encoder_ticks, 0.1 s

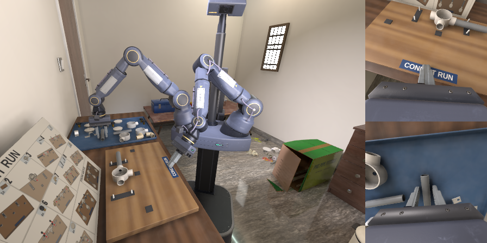R joints 56 29 -15 90 0 43 76, 233 -630 21, 0 0 -100, 59 -80 0, 33. L joints -81 74 -47 115 -38 -32 64, 415 -150 36, 50 -46 -73, -67 -74 1, 0. Torso joints 533. Base. Camera 1002 16 478, -91 -19 -36, -22 98 4
2687,2381,1880,3070,2044,2538,2910,33,1125,2885,1513,3359,1611,1686,2774,0,533,0,0,2048

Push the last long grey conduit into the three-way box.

2685,2379,1879,3070,2043,2540,2912,0,1141,2888,1532,3357,1583,1707,2785,0,531,0,0,2048
